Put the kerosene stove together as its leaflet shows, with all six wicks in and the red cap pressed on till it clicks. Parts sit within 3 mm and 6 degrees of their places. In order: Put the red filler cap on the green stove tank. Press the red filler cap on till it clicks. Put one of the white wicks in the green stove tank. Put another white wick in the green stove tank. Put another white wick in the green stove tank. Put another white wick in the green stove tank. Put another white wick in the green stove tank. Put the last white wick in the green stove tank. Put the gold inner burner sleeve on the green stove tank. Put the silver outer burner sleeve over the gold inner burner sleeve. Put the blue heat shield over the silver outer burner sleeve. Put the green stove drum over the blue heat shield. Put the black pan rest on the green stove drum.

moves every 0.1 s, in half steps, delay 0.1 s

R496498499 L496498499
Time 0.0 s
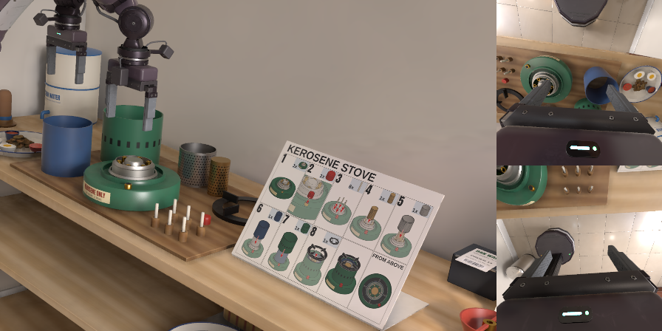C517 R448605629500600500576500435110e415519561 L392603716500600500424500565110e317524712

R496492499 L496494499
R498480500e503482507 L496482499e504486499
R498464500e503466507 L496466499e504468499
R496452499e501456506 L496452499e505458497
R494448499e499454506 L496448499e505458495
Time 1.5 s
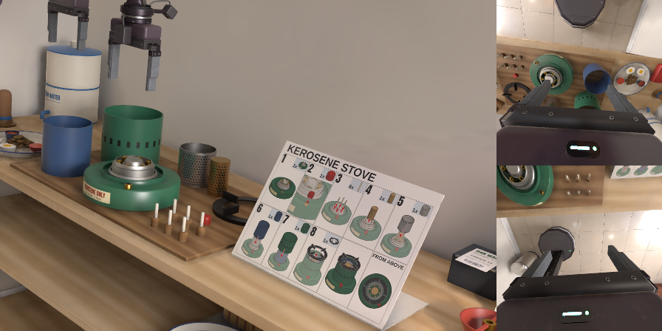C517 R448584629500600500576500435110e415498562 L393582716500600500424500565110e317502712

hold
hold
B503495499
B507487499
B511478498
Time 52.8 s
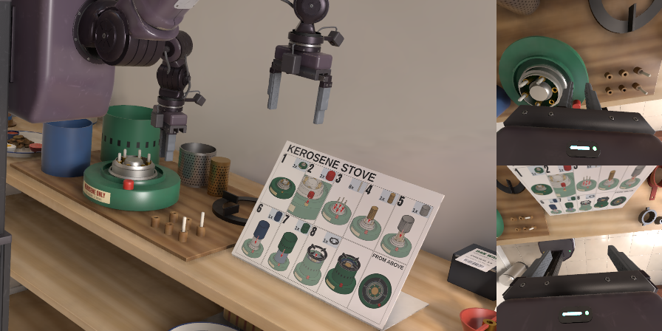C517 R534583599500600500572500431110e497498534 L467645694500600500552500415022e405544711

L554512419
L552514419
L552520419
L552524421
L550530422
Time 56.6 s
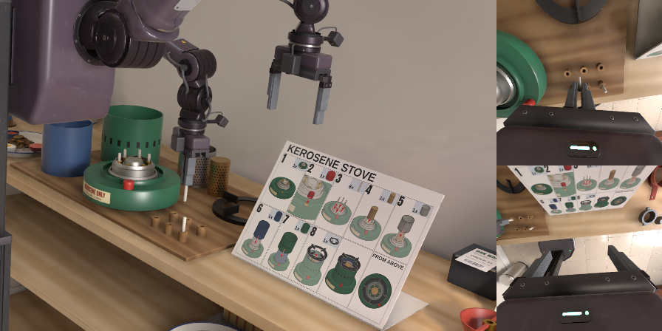C517 R533583599500600500572500431110e497498534 L476648672501600500552500415007e417547703

L424470562
L424472564
L424472564
L424474566
L422478566
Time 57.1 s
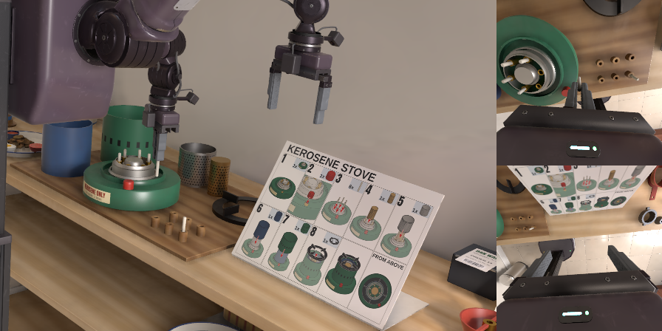C517 R533583599500600500572500431110e497498534 L458641688501600500552500415007e398542713

L424482564e415484518
L429488559e422486511
L445498545
L463508529
L484508514
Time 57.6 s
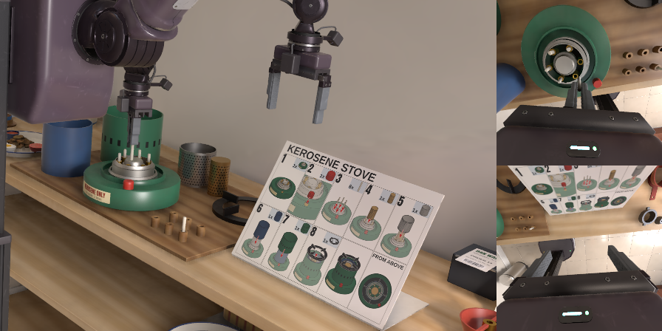C517 R533583599500600500572500431110e497498534 L441638703501600500552500415007e375539718

hold
hold
hold
hold
L496498499
hold
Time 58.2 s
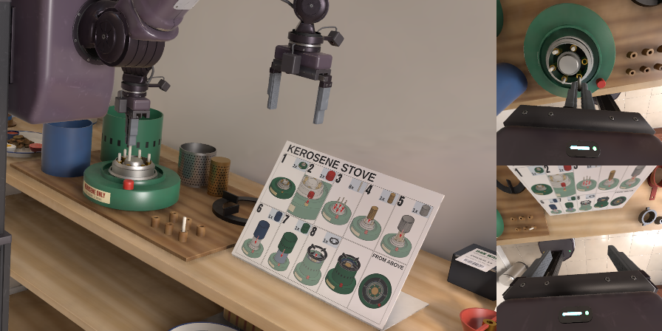C517 R533583599500600500572500431110e497498534 L440639704500600500552500415007e373540718

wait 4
L498500498
hold
hold
hold
L498512498
L498528498
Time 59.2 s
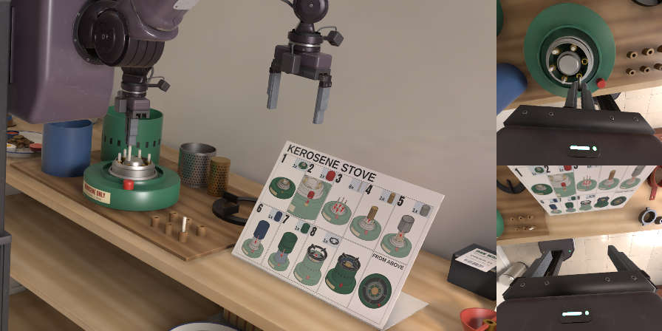C517 R533583599500600500572500431110e497498534 L440639704500600500552500415007e373540718

L498540500
L498542500
L496540499
L498532500500498500515
L498518498
